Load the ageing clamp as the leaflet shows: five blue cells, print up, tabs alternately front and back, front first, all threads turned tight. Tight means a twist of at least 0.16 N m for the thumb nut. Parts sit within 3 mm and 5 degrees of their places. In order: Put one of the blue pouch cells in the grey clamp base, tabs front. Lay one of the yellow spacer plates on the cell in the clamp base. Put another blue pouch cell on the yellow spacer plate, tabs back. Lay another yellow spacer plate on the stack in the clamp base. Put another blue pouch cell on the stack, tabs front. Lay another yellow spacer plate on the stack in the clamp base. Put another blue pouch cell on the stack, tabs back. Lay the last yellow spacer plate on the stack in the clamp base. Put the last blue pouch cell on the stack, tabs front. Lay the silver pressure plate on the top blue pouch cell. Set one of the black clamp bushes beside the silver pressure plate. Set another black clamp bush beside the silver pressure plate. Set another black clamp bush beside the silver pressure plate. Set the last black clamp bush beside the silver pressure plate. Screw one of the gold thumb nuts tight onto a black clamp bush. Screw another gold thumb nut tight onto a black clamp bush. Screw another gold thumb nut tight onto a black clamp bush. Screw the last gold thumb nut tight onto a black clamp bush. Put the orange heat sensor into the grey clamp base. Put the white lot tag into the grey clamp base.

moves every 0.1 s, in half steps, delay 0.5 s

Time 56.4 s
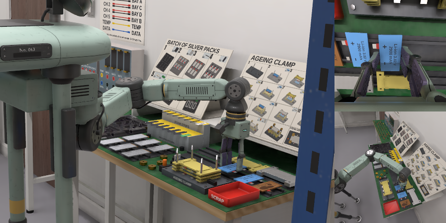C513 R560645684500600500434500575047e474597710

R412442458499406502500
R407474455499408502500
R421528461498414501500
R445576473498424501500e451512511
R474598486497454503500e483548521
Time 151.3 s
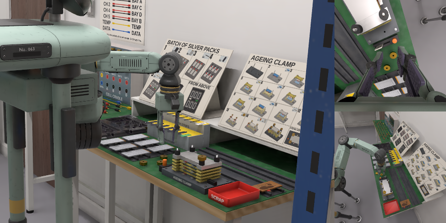C513 R506631696500600500405500467033e417575706

hold
hold
hold
R502518499
R502534501
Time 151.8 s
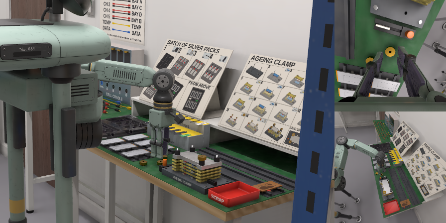C513 R501646703500600500440500420033e411577705

R502534501501502502500
R500522500
R499510498500500500500
hold
R500500500
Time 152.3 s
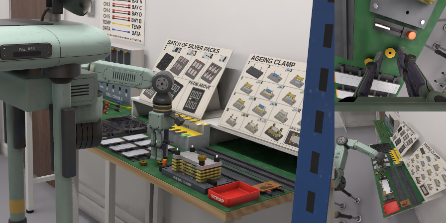C513 R501648703500600500441500420033e411578705

R500500500500500500487
hold
hold
hold
hold
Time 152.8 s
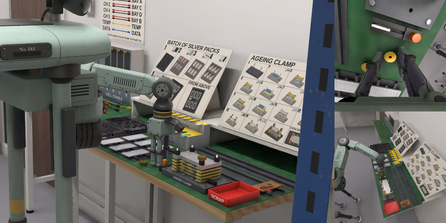C513 R501652703500600500440500420033e412580706

hold
R501500502500500500494
hold
R500500500
hold
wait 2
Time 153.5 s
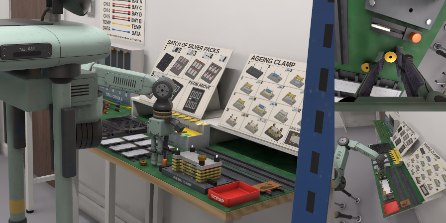C513 R501652703500600500440500420024e412580706

hold
R500476500500480500500
R502454499500456500500e496488495
R505438496500424500500e503486495
R510440491500400500500e509498502
R516442489501388502500e515488502
R518448489500388500500e522492504
R521452486500388500500e524490506
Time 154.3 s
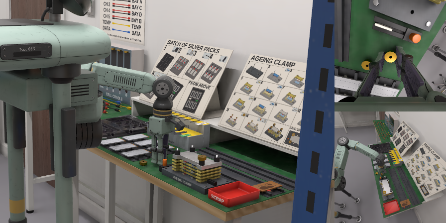C513 R501649704500600500448500415024e412579706

R524456481500384500500e528484503
R527460478500384500500e530486504
R531464477500384500500e538496508
R535468476498384501500e541488507
R538474473498386501500e545488506
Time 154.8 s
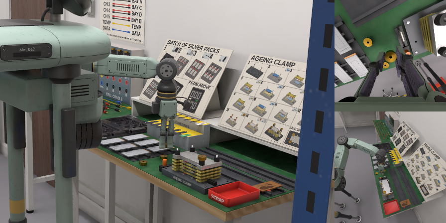C513 R505634701500600500534500406024e414576706

R542478470500386500500e548496510
R545484467500384500500e551492505
R549492466500384500500e557494505
R548502464500392500500e554486500
R538516473500422500500e539488500
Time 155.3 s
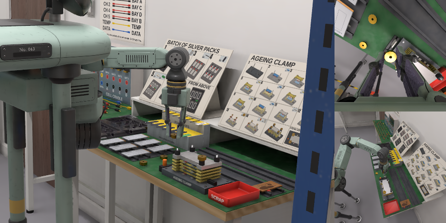C513 R513625695500600500598500481024e422573707

R524526483500456500500
R509520494499484498500
R501508498
hold
R500498500500500500500
